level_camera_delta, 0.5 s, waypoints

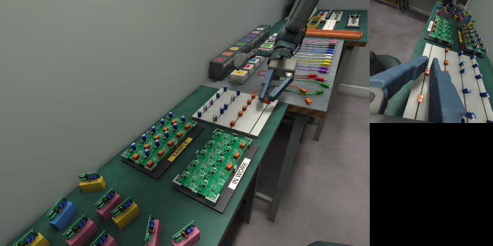R 229 363 605, -47 53 -70, -83 -1 55, 9. Base. Camera 424, -5 59 81, 100 9 0

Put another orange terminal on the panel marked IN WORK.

R399495341499501500491 B500500500
